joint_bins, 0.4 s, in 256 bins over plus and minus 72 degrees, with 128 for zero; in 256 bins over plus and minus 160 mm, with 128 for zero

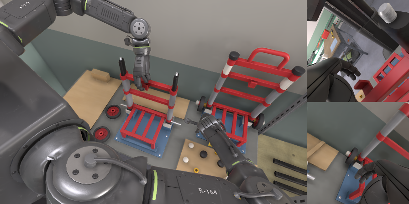R joints 62 58 -100 96 35 -31 64, 511 -256 193, -5 9 -99, 99 15 -3, 54, tips 13 6 104, 20 72 105, 5 72 105, -8 34 56, -18 33 50. L joints 95 27 -108 95 128 -64 -110, 435 13 375, 20 -21 -96, 93 36 11, 60, tips 13 -3 104, 20 -75 105, 5 -76 105, -8 -34 54, -18 -33 49. Torso joints 887. Base. Camera 110 -309 890, 43 36 -83, 65 -76 0

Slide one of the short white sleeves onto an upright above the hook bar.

126 127 129 126 127 129 128 172 128 128 128 128 128 128 128 128 128 128 128 128 128 128 128 126 138 129 145 132 144 141 192 128 128 128 128 128 128 128 128 128 128 128 129 129 128 129 133 128 128 128
